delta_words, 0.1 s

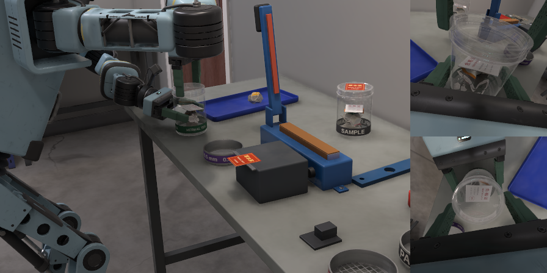R -68 403 1368, -1 100 -1, 42 1 91, 86. L -64 472 1366, 88 20 -44, -44 -1 -90, 81. Base. Camera 527, -2 37 93, 100 6 0

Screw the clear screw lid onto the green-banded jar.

R near 1 ccw 2 close 4 L near 2 ccw 1 close 6 B500500500
